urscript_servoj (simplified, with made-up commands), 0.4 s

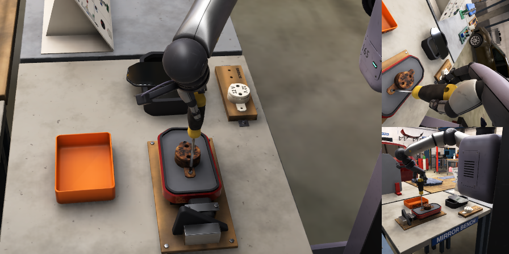R joints 115 -5 52 68 125 105 -37, 460 13 231, -28 4 -96, -5 -100 -3, 26, tips 12 17 104, 19 55 105, 4 56 104, -8 36 46. Torso joints 809. Base. Camera 665 871 969, -17 -73 -67, -98 18 6
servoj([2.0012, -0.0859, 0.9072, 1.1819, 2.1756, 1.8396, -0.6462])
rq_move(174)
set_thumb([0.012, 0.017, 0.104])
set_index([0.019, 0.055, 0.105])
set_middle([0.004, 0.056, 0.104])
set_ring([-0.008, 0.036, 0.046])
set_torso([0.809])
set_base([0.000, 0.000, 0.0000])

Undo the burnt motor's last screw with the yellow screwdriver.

servoj([2.1738, 0.0288, 0.9461, 1.7231, 1.6495, 1.4475, -1.2468])
rq_move(221)
set_thumb([0.016, 0.045, 0.095])
set_index([0.018, 0.043, 0.101])
set_middle([0.004, 0.045, 0.101])
